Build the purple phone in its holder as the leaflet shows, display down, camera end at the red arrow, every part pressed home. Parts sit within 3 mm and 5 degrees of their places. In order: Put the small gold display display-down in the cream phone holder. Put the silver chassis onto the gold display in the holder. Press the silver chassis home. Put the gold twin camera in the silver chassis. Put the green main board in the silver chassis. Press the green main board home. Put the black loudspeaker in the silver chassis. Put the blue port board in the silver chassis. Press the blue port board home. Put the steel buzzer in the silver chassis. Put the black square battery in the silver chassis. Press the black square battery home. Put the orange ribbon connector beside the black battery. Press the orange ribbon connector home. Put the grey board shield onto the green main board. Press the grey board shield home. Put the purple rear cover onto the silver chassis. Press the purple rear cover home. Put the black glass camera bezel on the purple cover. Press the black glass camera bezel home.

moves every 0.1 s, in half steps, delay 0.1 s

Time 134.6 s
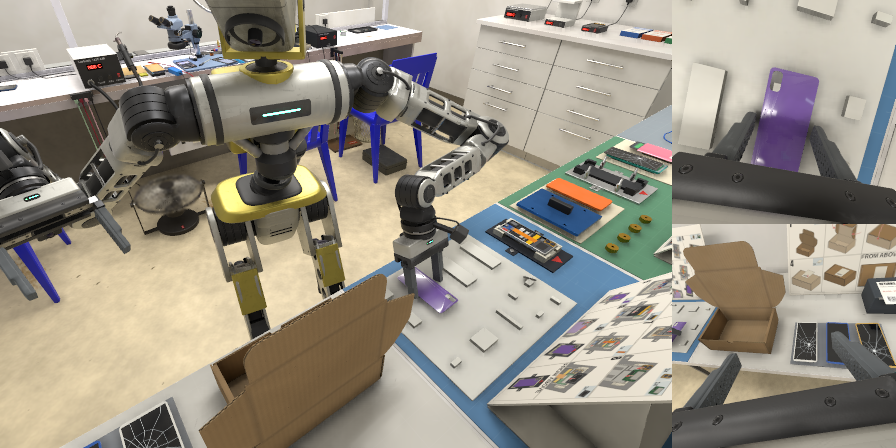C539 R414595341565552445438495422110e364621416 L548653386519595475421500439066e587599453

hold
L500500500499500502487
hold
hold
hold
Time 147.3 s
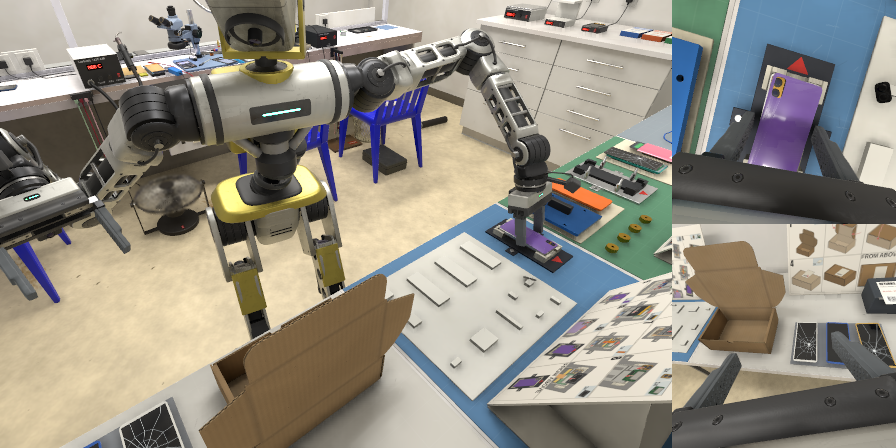C539 R414595341565552445438495422110e364621416 L619651425520595475422500437070e583561495

L517500475500506500500
L512500484
L506498492500502500500
hold
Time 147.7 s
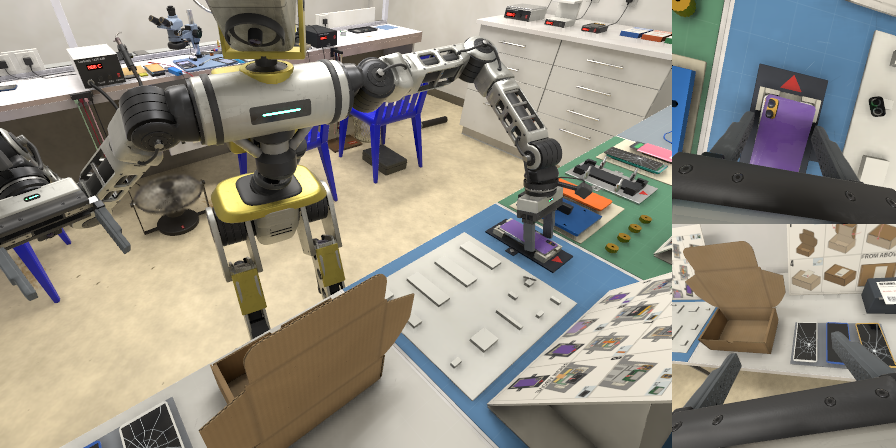C539 R414595341565552445438495422110e364621416 L623651421519595475420500440070e585565492

hold
hold
L500502500500500500497
L500502500500500500496
hold
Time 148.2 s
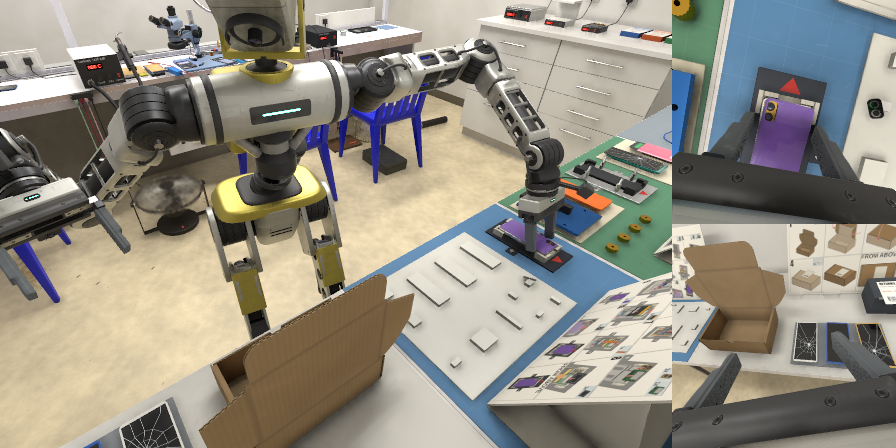C539 R414595341565552445438495422110e364621416 L623651420519595475420500441067e585565492

L500500500500500500497
hold
L500500500500500500497
hold
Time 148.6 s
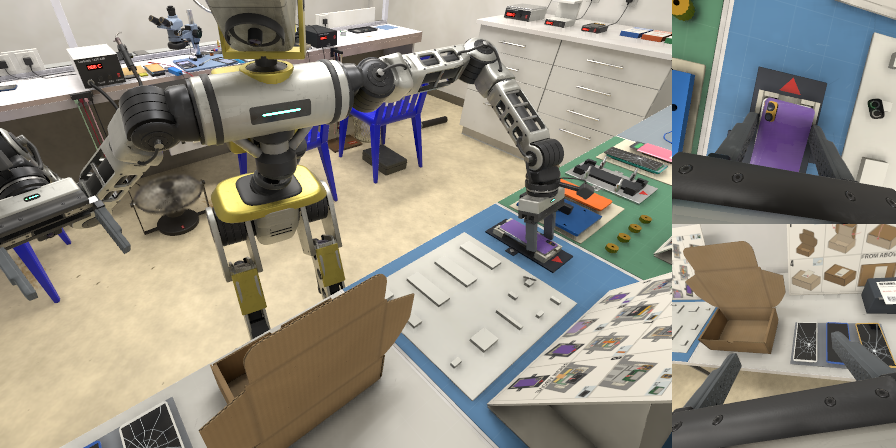C539 R414595341565552445438495422110e364621416 L623651420518595475420500441063e585565491

L500500500501500498497
hold
L500500500500500500500
L500500500500500500496
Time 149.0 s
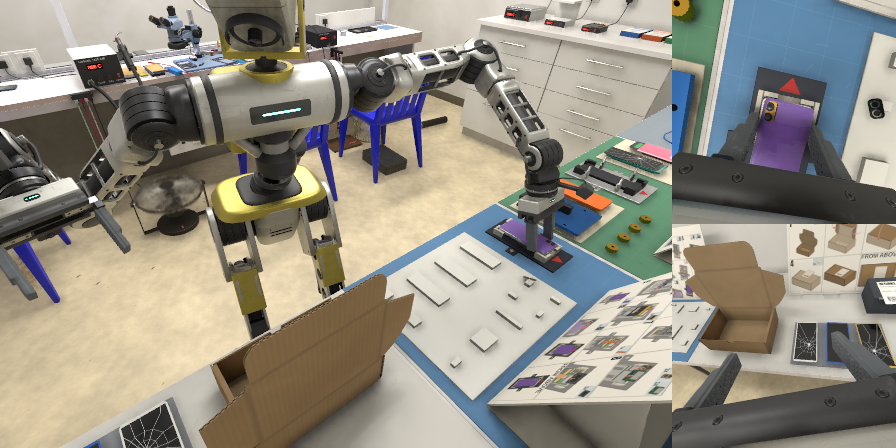C539 R414595341565552445438495422110e364621416 L623651420519595475419501441059e585565491

hold
hold
hold
L500500500500500500509
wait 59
L500500500500500500510
L500500500500500500509
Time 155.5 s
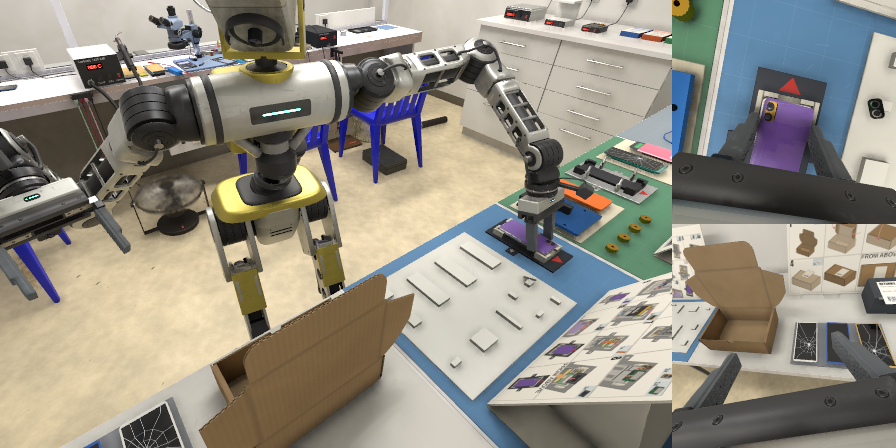C539 R414595341565552445438495422110e364621416 L623651420519595475419501441059e585565491

hold
hold
L502496501
L502486501
L500476500
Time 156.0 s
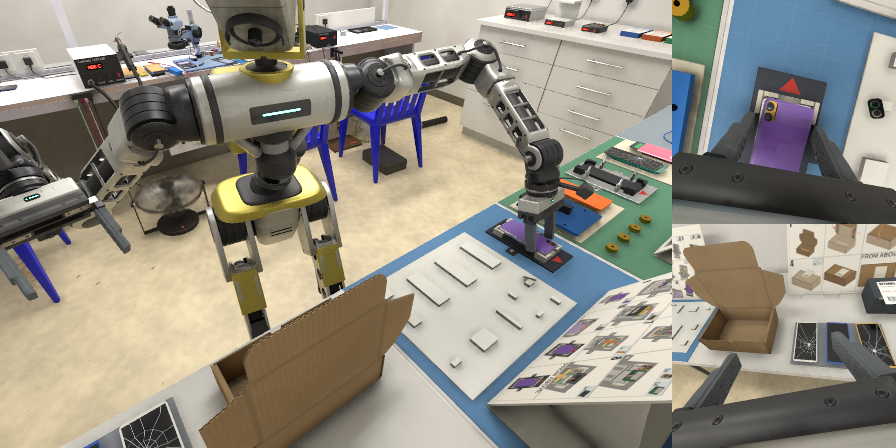C539 R414595341565552445438495422110e364621416 L623651420519595475419501441068e585565492

L498472499
L500474500
hold
L500496500
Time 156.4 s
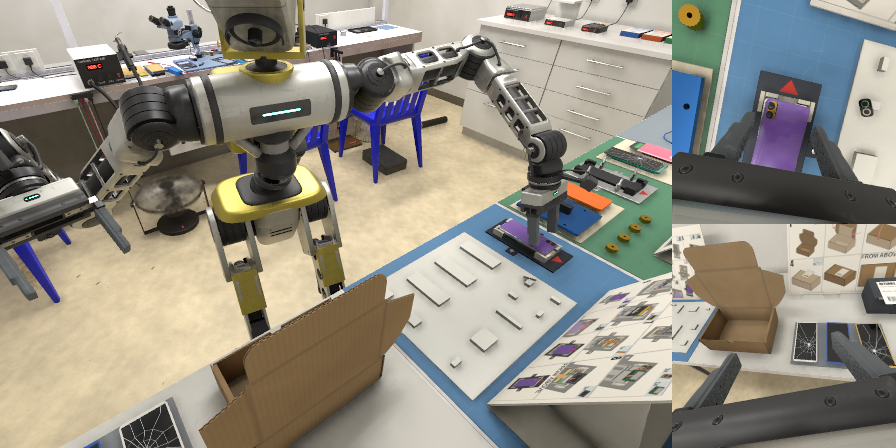C539 R414595341565552445438495422110e364621416 L623646420519595475420501441068e584563493

hold
hold
L497496492496508498467
L491490482493516497500
L484488468484532492500
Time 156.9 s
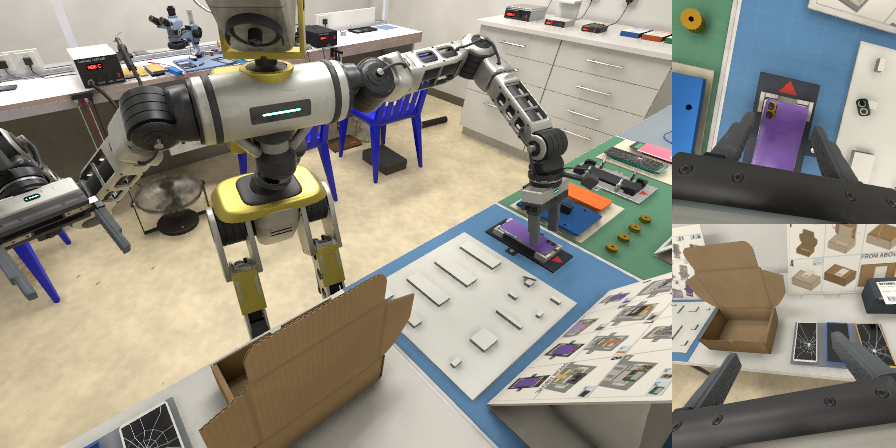C539 R414595341565552445438495422110e364621416 L623645420519595474418500442057e584563493

L479488456476548491500
L476492453471556491500
L474498452470558492500
L474504457471558495500
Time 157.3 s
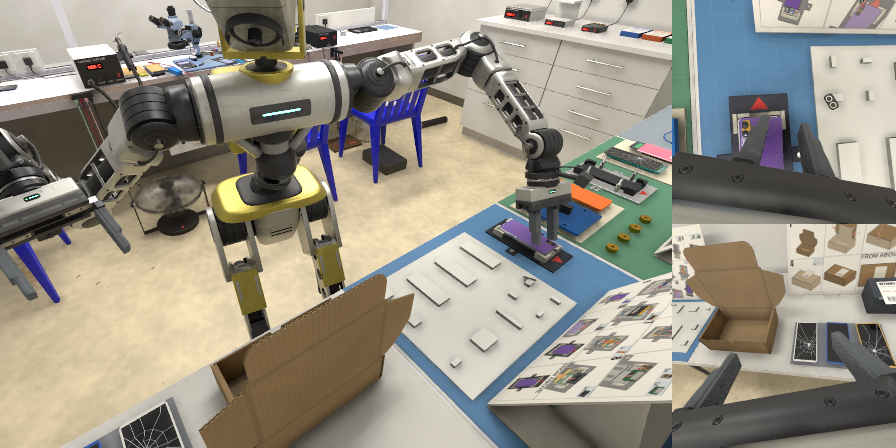C539 R414595341565552445438495422110e364621416 L619642411513588454405499470035e583562495

L475506459472554498500
L475508464473552500500
L474516466471552504500
L474522467472554507500
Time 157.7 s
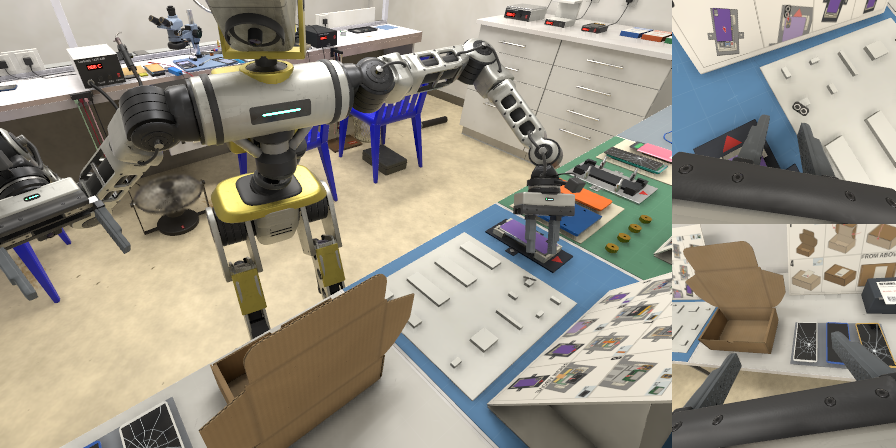C539 R414595341565552445438495422110e364621416 L613644403492577436401498510035e585567492

L477522474475546506500
L485518481482532505500
L491512491490518502500
L496506498
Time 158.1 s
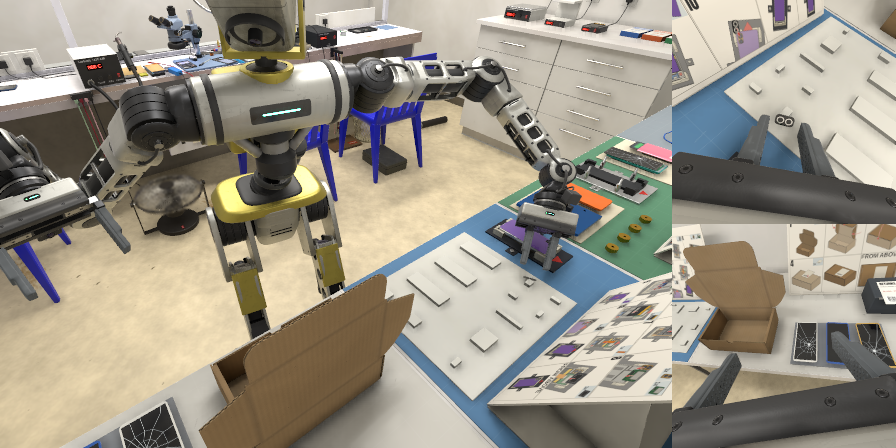C539 R414595341565552445438495422110e364621416 L609648397467564431409498541035e588574483

hold
hold
L500500500
L498506495503500499500
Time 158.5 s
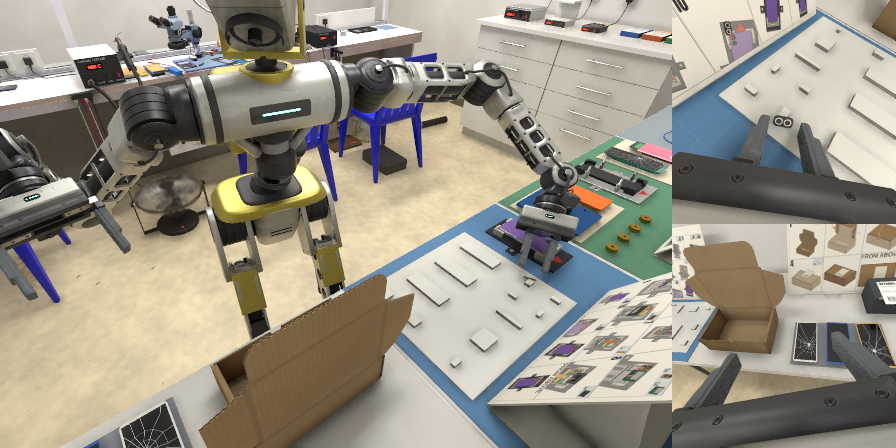C539 R414595341565552445438495422110e364621416 L608649397465563431410499544035e589575482

L494510488
L491514482503500499500
L491516482
L494512486
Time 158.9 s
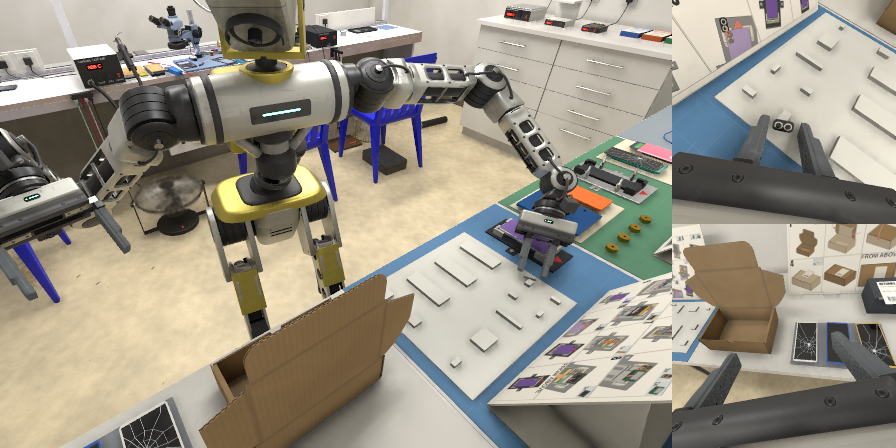C539 R414595341565552445438495422110e364621416 L607651394465564432410499544035e589577481

L496508494
hold
L498502499
hold
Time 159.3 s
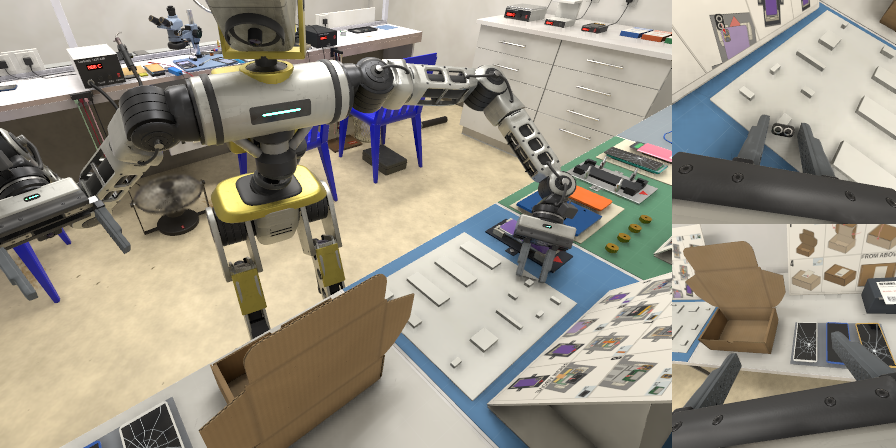C539 R414595341565552445438495422110e364621416 L606653393465565432410499544035e589578479

hold
L500500500500500500497
L500500500500500500496
hold
L500500500500500500497
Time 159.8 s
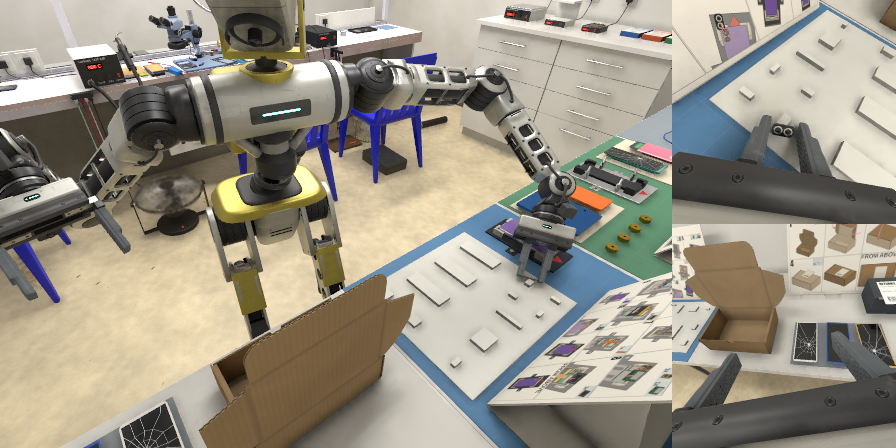C539 R414595341565552445438495422110e364621416 L606653393465565432410499544031e589578479

hold
L500500500500500500497
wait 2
L500498500
L500494500
